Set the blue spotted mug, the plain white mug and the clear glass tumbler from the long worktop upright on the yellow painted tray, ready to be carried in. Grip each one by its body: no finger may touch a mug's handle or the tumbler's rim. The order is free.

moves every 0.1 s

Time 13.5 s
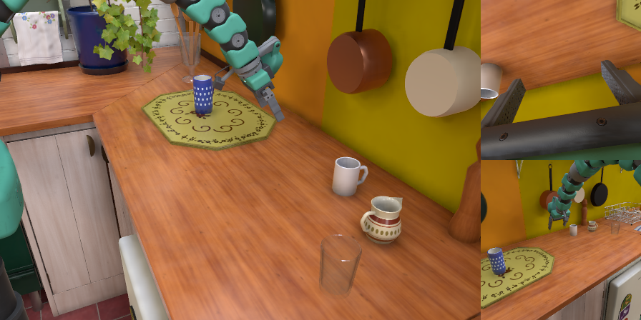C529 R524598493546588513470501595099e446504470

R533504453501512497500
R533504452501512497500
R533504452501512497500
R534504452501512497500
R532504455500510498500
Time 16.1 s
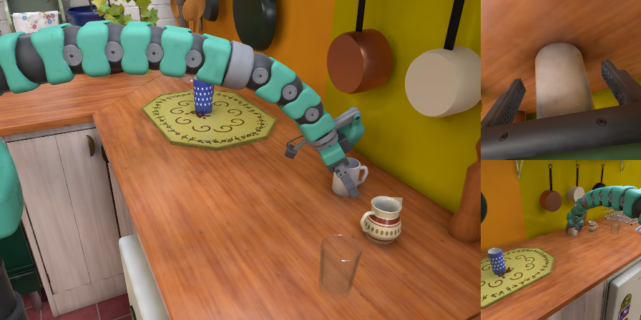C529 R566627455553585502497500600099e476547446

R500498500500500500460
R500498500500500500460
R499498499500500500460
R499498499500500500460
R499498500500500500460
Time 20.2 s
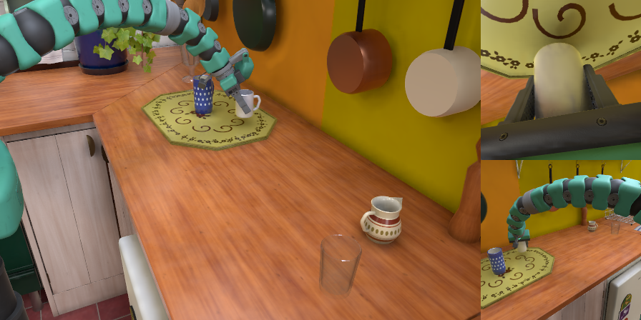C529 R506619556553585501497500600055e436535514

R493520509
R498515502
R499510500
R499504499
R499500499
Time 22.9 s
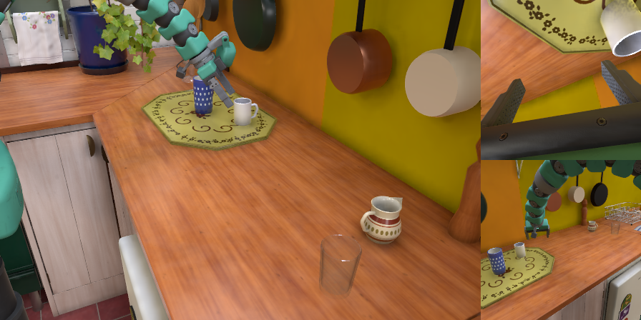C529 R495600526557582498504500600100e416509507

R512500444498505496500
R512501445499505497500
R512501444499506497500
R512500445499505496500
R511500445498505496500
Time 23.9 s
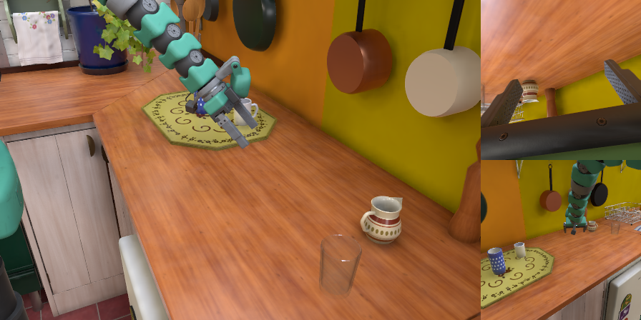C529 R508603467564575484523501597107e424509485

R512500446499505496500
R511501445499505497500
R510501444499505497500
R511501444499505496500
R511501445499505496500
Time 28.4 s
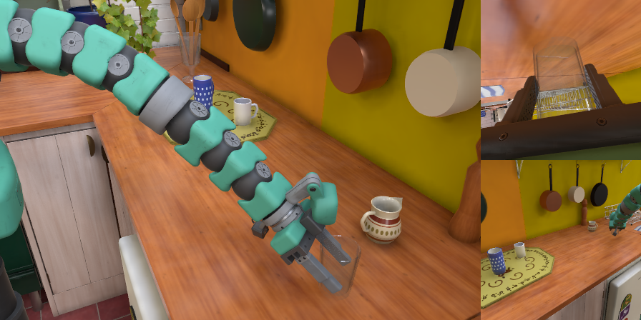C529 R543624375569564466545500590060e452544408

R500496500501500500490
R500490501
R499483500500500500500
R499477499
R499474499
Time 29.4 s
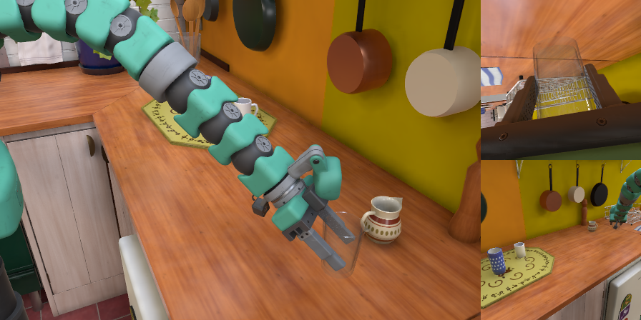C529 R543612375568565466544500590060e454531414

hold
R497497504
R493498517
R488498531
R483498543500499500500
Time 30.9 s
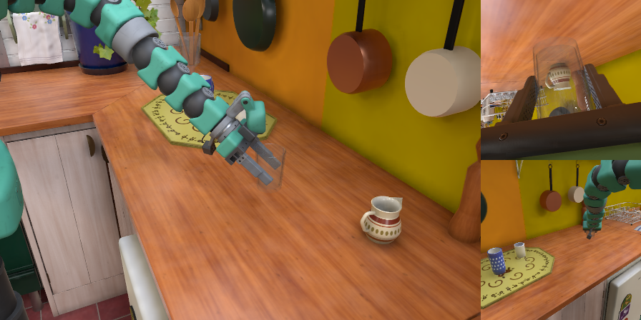C529 R518611440573564475533500594060e429530475

R477500553500497501500
R477500554500496501500
R478500556500496501500
R477500555500496501500
R477500555501497501500
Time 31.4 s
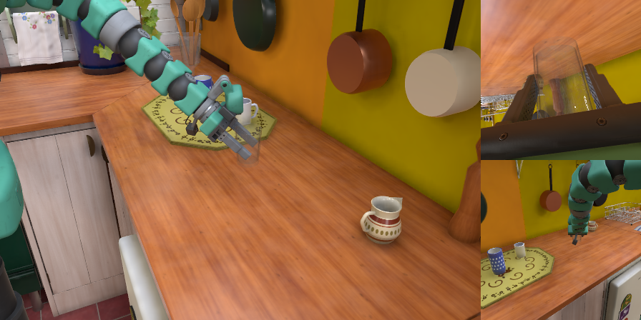C529 R507610469574564480526500597060e415530494

R477500553500497501500
R477500553500497501500
R477500554500496500500
R478499554500496500500
R478498554500496500500
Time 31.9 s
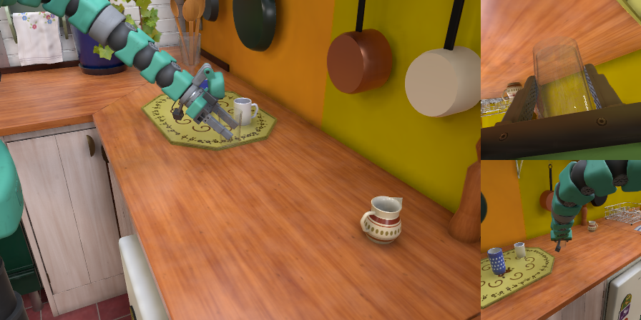C529 R495611497575564484520500598060e401529507

R478498554500496501500e483492521
R478498552500497501500e488491519
R479498552501497500500e488493519
R479497552501496500500
R479499553500496500500
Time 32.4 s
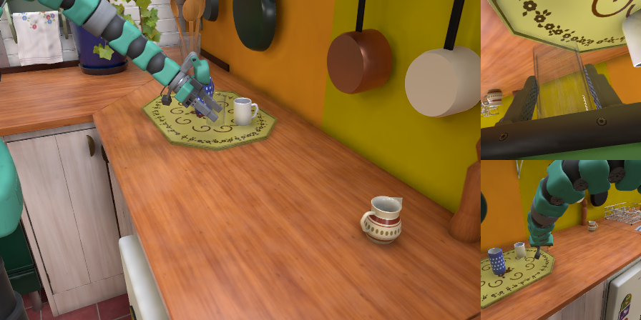C529 R484610526576564489514500599060e394526518

R479502551500497500500
R479504550
R482509542e498509516
R486515532500499500500
R492521519
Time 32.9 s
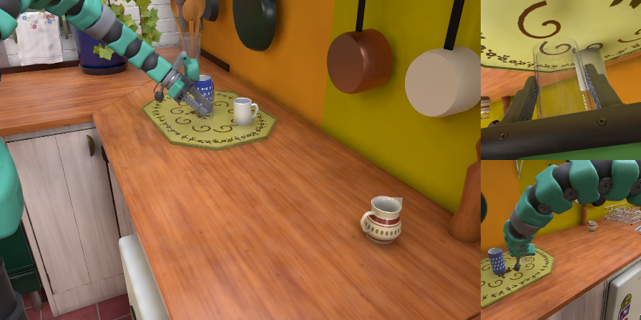C529 R476616548576564491512501599060e391531526

R496519508e505517505
R498517503e506513504
R499510500e504507503
hold
hold
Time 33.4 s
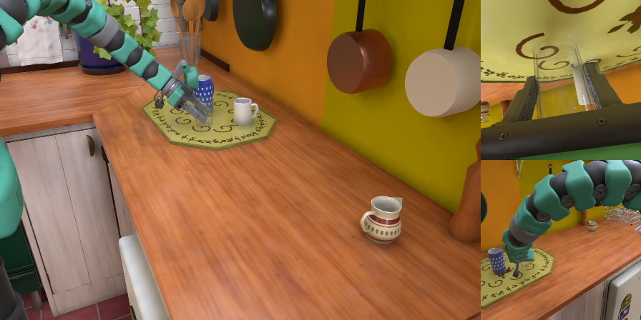C529 R475622549576564491511500599060e393536528

hold
R500498500
hold
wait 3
R499499499500500500540
R499499499500500500540
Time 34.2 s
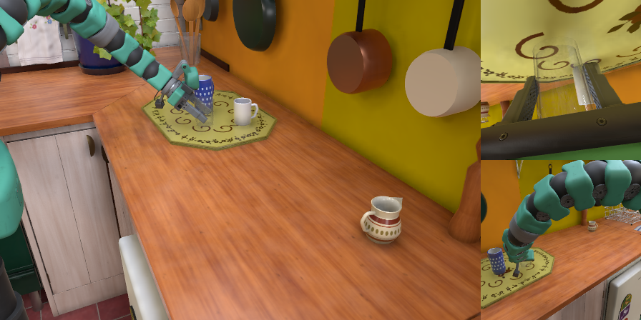C529 R475622549576564491511500599061e393536528

R499499500500500500540
R500498500500500500515
hold
hold
R494495501
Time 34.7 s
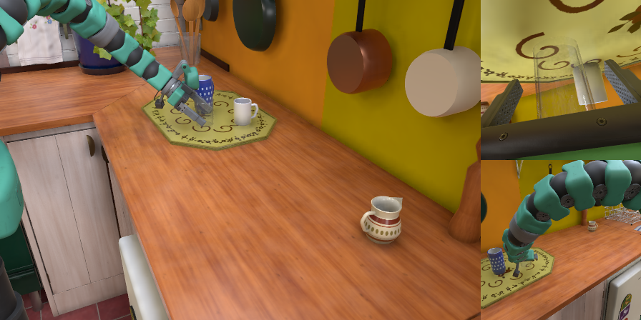C529 R475622549576564491511500599107e393536528

R484488502
R474478503
R465470503
R461467502
R461466503
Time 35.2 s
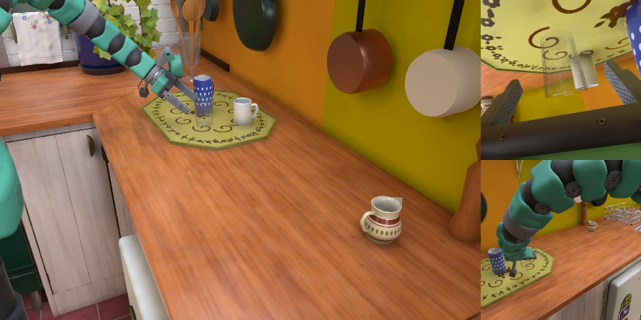C529 R461611551576564492511500599107e377526529

R465471503
R473477501
R483485501
R492493501
hold
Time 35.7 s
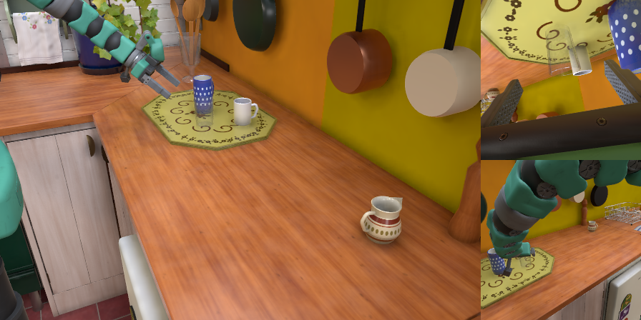C529 R449601552576564492511500599107e366517529

hold
R499499499
hold
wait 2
R499499499
hold
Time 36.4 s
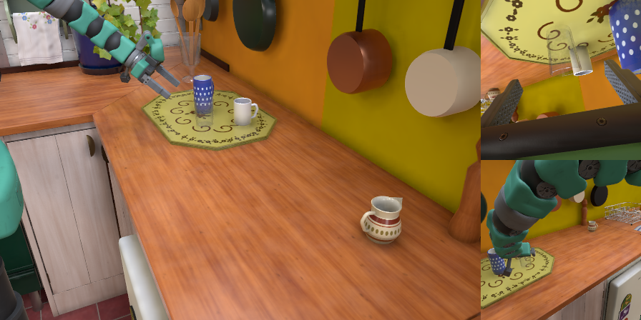C529 R449601552576564491511500599107e366517529

hold
R500499500
hold
hold
hold
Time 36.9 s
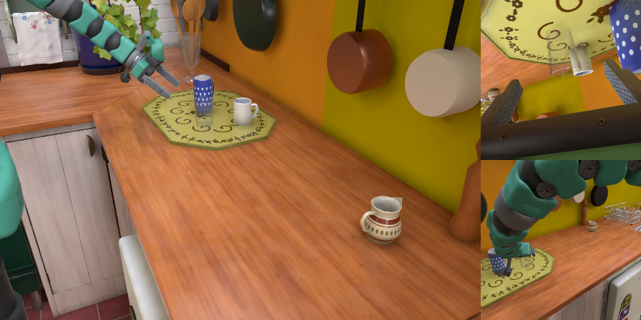C529 R449601552576564491511500599107e366518529

hold
hold
hold
hold
hold
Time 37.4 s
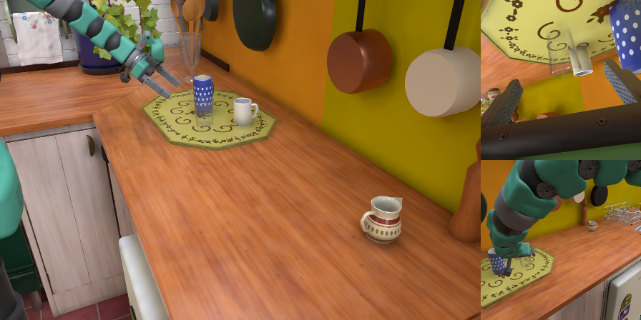C529 R449601552576564491511500599107e366518529

done
